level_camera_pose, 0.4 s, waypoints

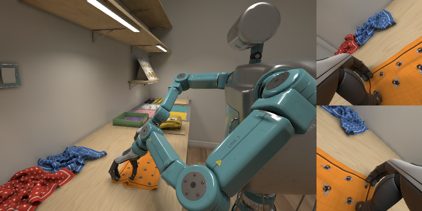R -84 424 836, -2 100 0, -92 -2 38, 49, tips 14 14 124, 21 78 125, 4 79 125. L -130 425 559, -2 100 0, 100 2 -3, 42, tips 15 -19 124, 21 -74 125, 4 -77 125. Base. Camera 1220, 0 22 98, 100 -1 0
R479606459498600500408498538049t500500500i500500500m500500500 L468606390498600500600502497042t500500500i500500500m500500500 B500500500

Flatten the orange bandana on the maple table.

R479606459498600500408498538035t501512499i500492499m500496499 L467607390498600500600502497046t500504502i500498501m500500501
